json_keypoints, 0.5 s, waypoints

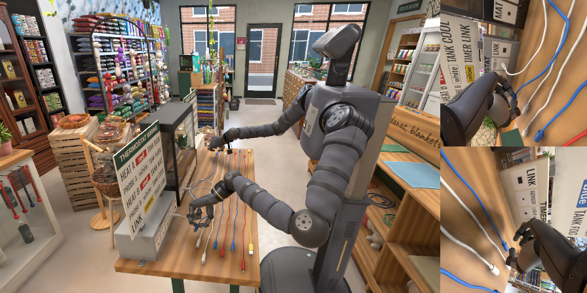R 556 -379 910, 4 -62 -78, 100 6 0, 8, tips 17 31 107, 18 63 108, 6 44 72, -9 40 66, -21 39 58. L 542 303 921, 13 62 -78, -98 22 0, 1, tips 18 -35 106, 18 -58 108, 7 -45 63, -10 -42 56, -22 -42 51. Base. Camera 388 901 1526, 10 -91 -41, -99 -11 0
{"right": {"points": [551.1, -304.8, 1003.6, 542.1, -380.1, 909.6, 570.2, -378.4, 909.7], "thumb": [17.4, 30.7, 107.1], "index": [18.0, 63.3, 108.3], "middle": [6.2, 44.3, 72.3], "ring": [-9.5, 39.8, 65.6], "little": [-21.4, 38.7, 58.5]}, "left": {"points": [526.3, 229.0, 1013.8, 532.0, 305.1, 920.6, 552.5, 300.6, 920.5], "thumb": [17.8, -35.1, 106.3], "index": [18.3, -57.6, 108.0], "middle": [6.6, -44.5, 62.9], "ring": [-10.4, -42.4, 56.0], "little": [-21.9, -41.6, 51.1]}, "base": [0.0, 0.0, 0.000]}

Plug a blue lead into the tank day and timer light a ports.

{"right": {"points": [557.2, -314.1, 999.7, 542.5, -388.5, 905.5, 571.4, -388.8, 905.7], "thumb": [17.4, 30.3, 106.3], "index": [18.1, 63.8, 108.3], "middle": [6.2, 44.3, 73.8], "ring": [-10.4, 39.8, 66.1], "little": [-21.3, 38.9, 58.8]}, "left": {"points": [526.2, 229.3, 1013.8, 532.4, 305.3, 920.6, 551.9, 301.0, 920.5], "thumb": [19.1, -44.2, 101.2], "index": [20.3, -48.8, 102.2], "middle": [6.6, -44.5, 62.8], "ring": [-10.6, -42.6, 55.8], "little": [-21.4, -41.6, 51.0]}, "base": [0.2, 0.0, 0.000]}
